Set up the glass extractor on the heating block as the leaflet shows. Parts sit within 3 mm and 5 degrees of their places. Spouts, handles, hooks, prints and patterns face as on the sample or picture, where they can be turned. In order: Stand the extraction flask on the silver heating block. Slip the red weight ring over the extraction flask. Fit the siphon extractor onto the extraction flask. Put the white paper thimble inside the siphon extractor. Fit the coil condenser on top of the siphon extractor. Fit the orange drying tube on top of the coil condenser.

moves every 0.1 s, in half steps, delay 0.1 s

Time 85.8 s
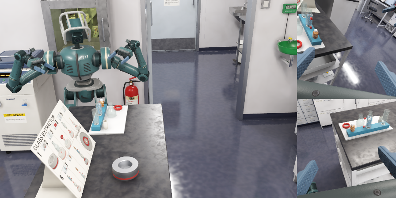C525 R332664703587542475480484403110e251703740 L436664746439533428422488561110e482716808

hold
R500496500 L500496500
R500484500e500484500 L500484500e500484500
R500470500e499470502 L500470500e498470499
R500458500e500458500 L500458500e500458500
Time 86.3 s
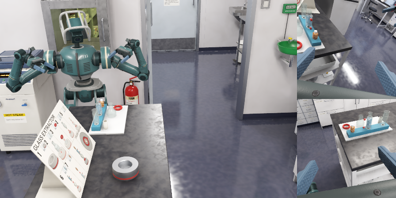C525 R332661703588542475480484403110e251702739 L436661746439533428422488561110e483714808

R500450500e502452496 L500450500e504448500
R500450500e502452496 L500450500e504448500
R500454500e501456498 L500454500e502454501
R500458500e500458500 L500458500e500458500
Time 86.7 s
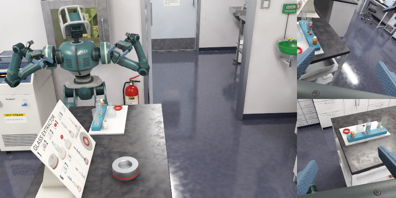C525 R332650703587542475480484403110e251692739 L436650746439533428422488561110e483704808

R500458500e500458500 L500460500e500460500
R500462500e499462502 L500462500e498464499
R500460500e500460500 L500458500e500460500
R500460500e500460500 L500460500e500460500
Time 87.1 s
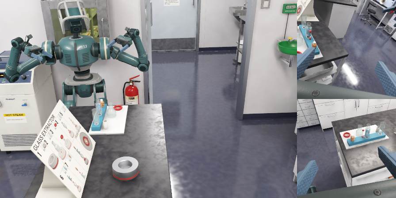C525 R332641703587542475480484403110e251683739 L436641746439533428422488561110e483694808

R500464500e499464502 L500466500e497466501
R500476500e497472507 L500478500e491478501
L500490500
hold
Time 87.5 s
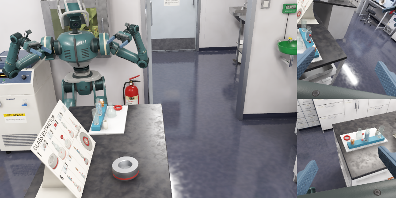C525 R332635703587542475480484403110e251675739 L436635746439533428422488561110e483687808

hold
hold
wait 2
B500501501
B501504502
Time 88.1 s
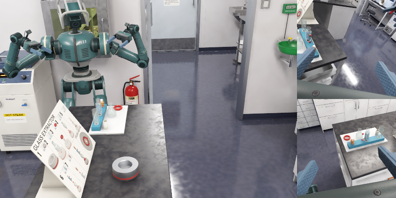C525 R332635703587542475480484403110e251675740 L436635746439533428422488561110e482687808

B502507504
B503509505
B504512507
B505514508
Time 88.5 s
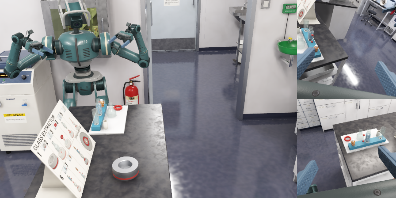C525 R336635703588542476481484403110e254675738 L439635746440533428421488560110e485687809

B506517509
B506519511
B506521512
B507523513
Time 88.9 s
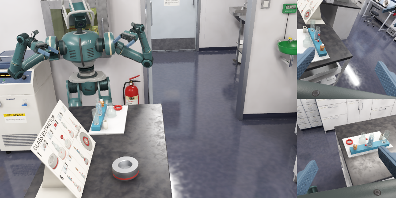C525 R347635701588542479484484403110e264675734 L448635747442533426419488558110e493687811

B508526515
B509528516
B509529517
B510531518
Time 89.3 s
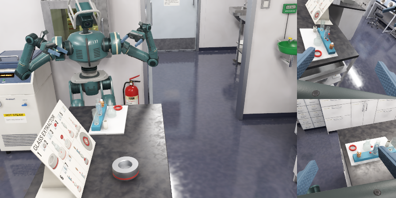C525 R363635698589542483488484402110e279675728 L463635750445533423417488554110e504687816

B510533519
B511534519
B511535520
B511537521
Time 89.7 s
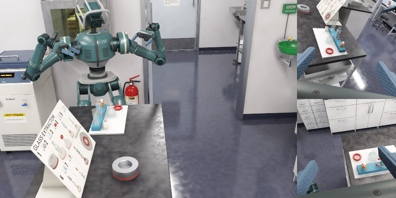C525 R384635697590542488494484401110e298675721 L481635753449533420414488550110e518687822

B511538521
B512538521
B512539522
B512539523
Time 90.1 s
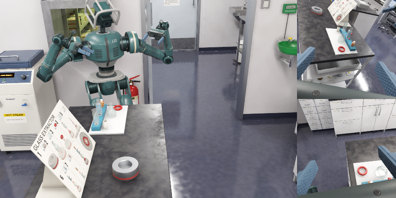C525 R409635696591542494500484401110e321675715 L501635759455533417411488544110e535687830

B512539523
B512540523
B512540523
B512540522
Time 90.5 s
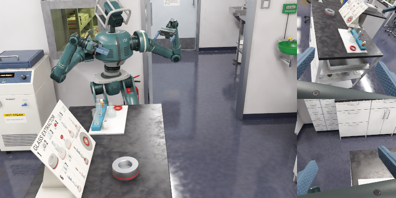C525 R435635697591542500507484402110e346675710 L523635766461533414408488538110e551687839

B512539522
B512539522
B512538522
B512537521
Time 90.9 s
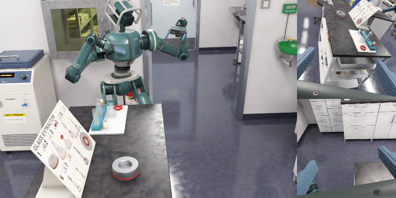C525 R461635700591542506514484402110e372675707 L544635775467533412406488531110e567687850

B511536521
B510535520
B510533519
B510532518
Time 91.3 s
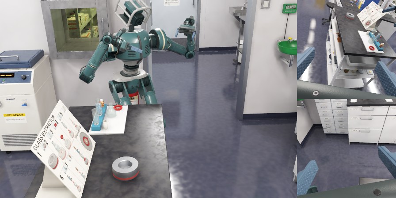C525 R484635705590542512520484403110e395675705 L562635785472533410404488525110e580687861

B510530517
B509529516
B508527515
B507524514
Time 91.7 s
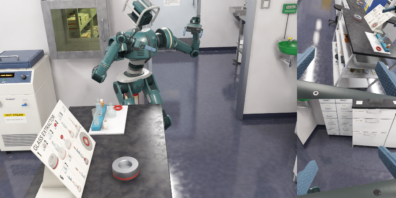C525 R504635709589542517525484405110e414675705 L577635793477533408403488520110e592687870

B507522513
B507520512
B506518510
B505516509
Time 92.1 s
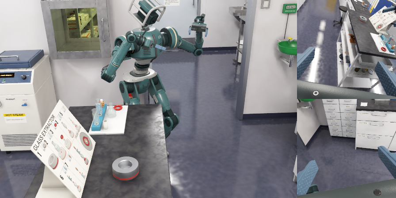C525 R518635714589542520529484406110e429675706 L588635801481533408402488516110e599687878

B504513507
B503510506
B503508505
B502506503
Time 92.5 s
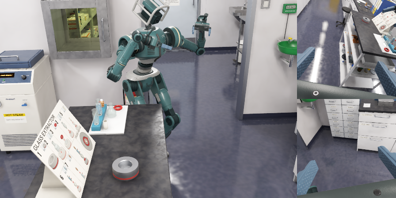C525 R527635716588542522531484406110e438675707 L595635805483533407402488514110e604687883

hold
B501501500
B503502498
B505504495
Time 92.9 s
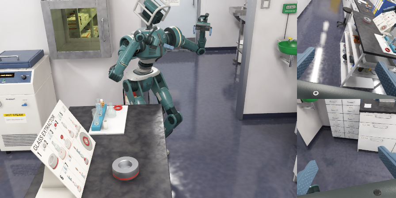C525 R529635717588542523532484407110e440675707 L596635806483533407402488513110e605687884

B508506491
B511508489
B515510486
B518512483
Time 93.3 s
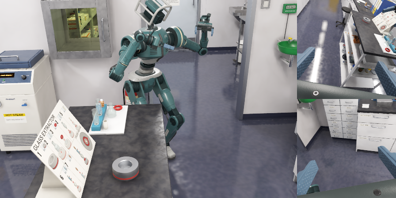C525 R530635715589542521529484406110e441675707 L600635803481533407402488515110e611687880

B520514480
B522516477
B525517475
B528519472
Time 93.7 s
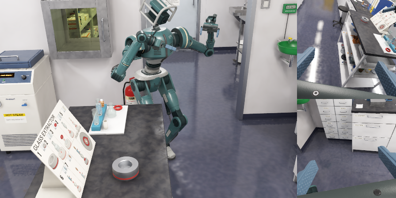C525 R533635710590542515524484404110e444675707 L608635793476533409403488521110e624687870

B531521470
B533523467
B535524465
B538525463
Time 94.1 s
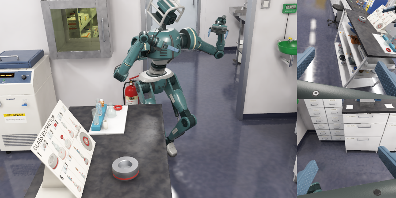C525 R538635701591542507515484402110e449675707 L620635777468533411405488530110e643687852

B540526461
B542528459
B544529456
B546530454
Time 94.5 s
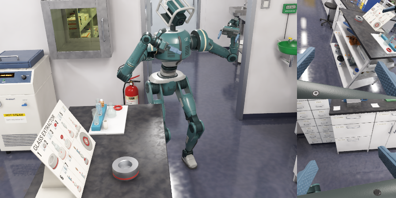C525 R543635690591542496503484401110e455675706 L633635755457533416410488541110e665687827

B547531453
B549533452
B551534450
B552534449
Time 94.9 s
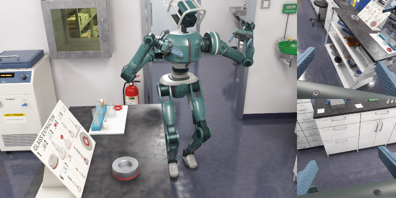C525 R546635676589542483489484402110e462675704 L645635727445533423417488554110e687687794

B553534448
B555536447
B556536446
B557537445
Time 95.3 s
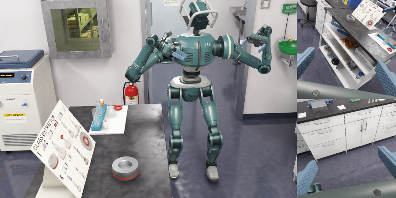C525 R548635659586542469474484405110e469675701 L654635694434533433426488566110e705687753

B557537444
B557537444
B557537444
B558537444
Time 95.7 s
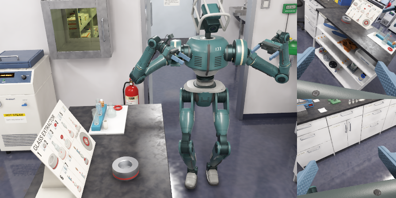C525 R547635641579542455458484411110e477675696 L658635658423533445439488578110e718687707

B558537444
B557537444
B557537444
B557537444
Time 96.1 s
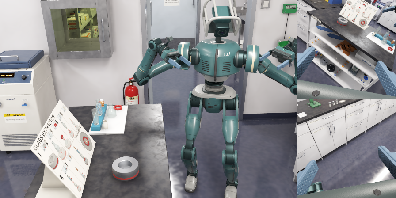C525 R543635623570542442443484419110e483675689 L655635621415533459453488587110e723687659

B556536445
B555536446
B555535447
B554535447
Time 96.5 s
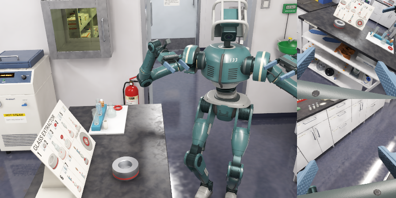C525 R536635607559542431430484430110e488675683 L646635586409533474468488594110e719687613

B552534449
B550533450
B549532452
B547531454
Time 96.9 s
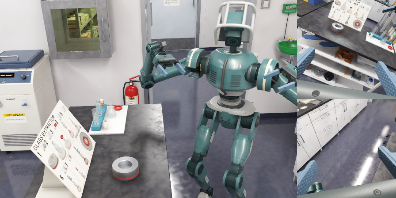C525 R527635593548542423420484442110e491675675 L632635555406533488484488598110e709687570

B545530456
B544529457
B542528459
B539526461
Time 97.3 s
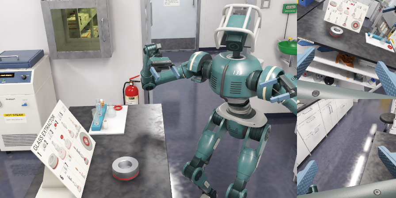C525 R518635583537542417413484454110e493675669 L617635530406533501497488599110e695687534

B537525463
B535523465
B533522468
B530520471
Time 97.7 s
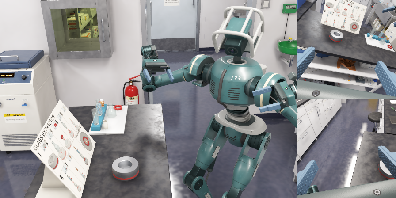C525 R509635575527542413408484464110e494675663 L601635511406533512509488599110e679687506

B527519473
B524517475
B522515478
B519513481
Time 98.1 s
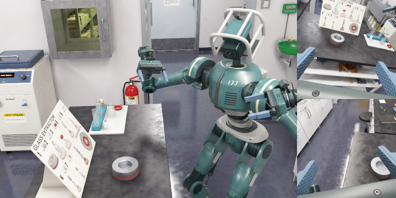C525 R502635569520542411405484472110e495675659 L588635499408533520517488598110e665687487

B517512483
B514510486
B510508489
B507505492
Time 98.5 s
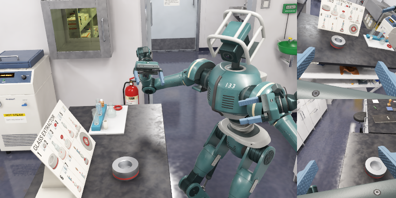C525 R497635566515542410404484477110e495675656 L579635491409533525522488597110e656687475

B505503495
hold
hold
hold
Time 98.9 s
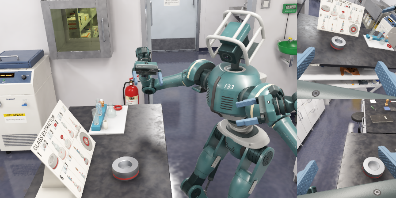C525 R495635566513542410404484478110e495675655 L577635489409533526524488596110e653687472

hold
hold
E499500
E485499
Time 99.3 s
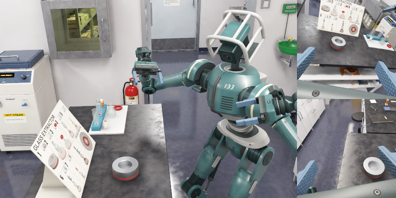C525 R495635566513542410404484478110e495675655 L577635489409533526523488596110e653687472

E458496
E424492
E393489
E373488
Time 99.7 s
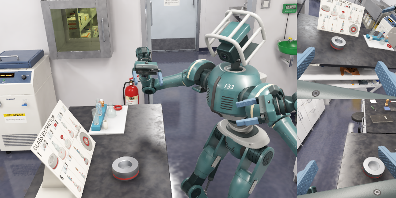C525 R495635566513542410404484478110e495675655 L577635489409533526523488596110e653687472

E368487
E378488
E403490
E438494
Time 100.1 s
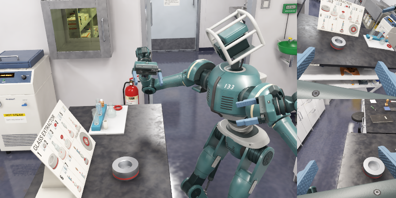C525 R495635566513542410404484478110e495675655 L577635489409533526523488596110e653687472

hold
hold
hold
hold
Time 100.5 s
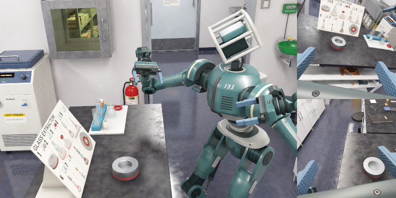C525 R495635566513542410404484478110e495675655 L577635489409533526523488596110e653687472

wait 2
R495504507500504500460
R488510517502508498460
R477516530504514496460
R468522541503520494460
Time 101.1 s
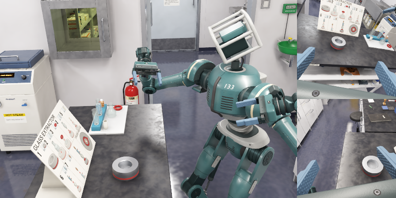C525 R494636568511542410403485481101e496675658 L577635489409533526524488596110e653687472

R461528554503526494463
R456534563505530493500
R451538567507532491500e544510562
R451538567507534491500e543514552
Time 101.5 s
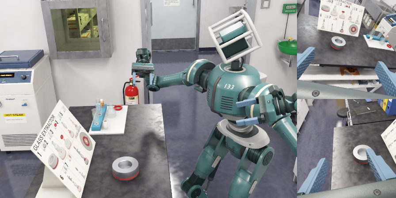C525 R486642579496545411401490499065e503677671 L577635489409533526524488596110e653687472

R451538567507534493500e542518542
R451536569507532493500
R451538569505532491500
R453538569505532491500
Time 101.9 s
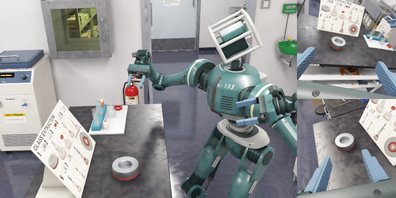C525 R475650594477550416403495523055e512680680 L577635489409533526524488596110e653687472

R453538569507532491500
R453538569507534491500
R453538569507534491500
R453538569507532493500e518520502
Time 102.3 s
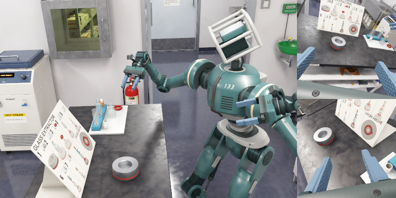C525 R465658609461555426411500546055e520686684 L577635489409533526524488596110e653687472

R453538571507532493500
R453538571507534491500
R453538573507532491500
R451540575507532491500
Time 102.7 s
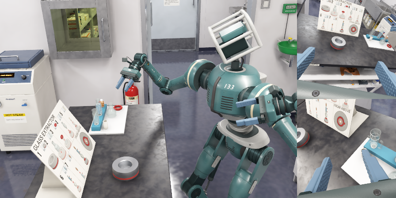C525 R455666625448561441426501567055e524690685 L577635489409533526524488596110e653687472

R451546575505532493500
R455548573505532493500
R462548562507532493500
R471546549507530493500
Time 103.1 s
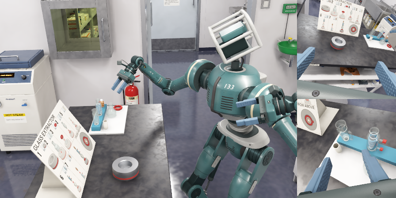C525 R444676642439567457444502583055e527692686 L577635489409533526524488596110e653687472

R480542536505526493500
R486536524503522494500
R493530513504518496500
R497524508504514498500
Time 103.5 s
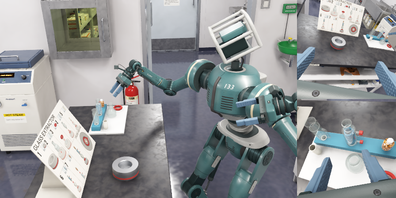C525 R439685650436571472461501592055e529693686 L577635489409533526523488596110e653687472

R498516504504510498500
R500512502502508498500
R500506500
hold
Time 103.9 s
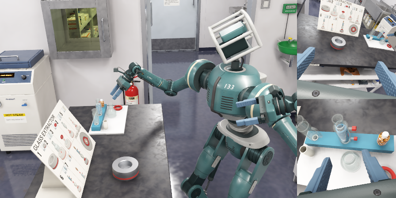C525 R439689652435573479470500595055e530694686 L577635489409533526523488596110e653687472

hold
R498508498
R494520497500500500490
R489536495
